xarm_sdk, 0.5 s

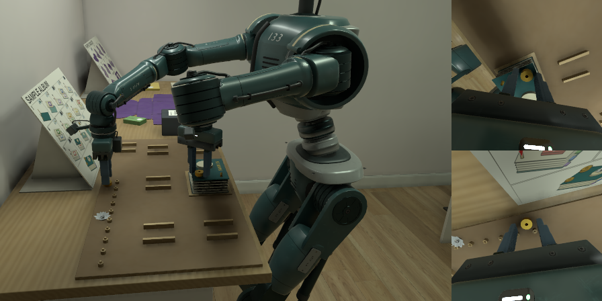R 552 -19 37, 0 0 -100, -3 -100 0, 40. L 301 47 75, 0 -1 -100, 79 -61 1, 33. Base. Camera 414 1057 527, -17 -92 -36, -99 17 3
right.set_servo_cartesian([552.3, -18.6, 37.1, -179.9, -0.1, -1.6])
right.set_gripper_position(313)
left.set_servo_cartesian([301.3, 46.7, 75.1, 179.7, 0.4, 52.4])
left.set_gripper_position(258)
base.move(0.0, 0.0, 0.0)

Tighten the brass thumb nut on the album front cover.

right.set_servo_cartesian([552.3, -18.5, 37.5, -179.9, -0.1, -1.5])
left.set_servo_cartesian([301.4, 46.9, 74.5, 179.7, 0.4, 61.2])
left.set_gripper_position(101)
base.move(0.1, 0.0, 0.0)
